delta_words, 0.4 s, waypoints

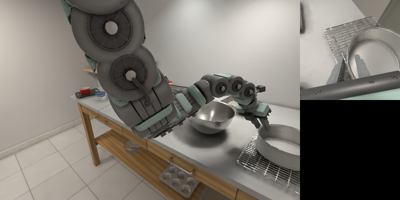R 495 415 596, 60 79 11, 47 -24 -85, 29. Base. Camera 1391, -2 40 92, 100 5 0

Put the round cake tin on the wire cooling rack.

R left 11 up 69 near 3 tipnear 1 ccw 1 open 37 B500499500
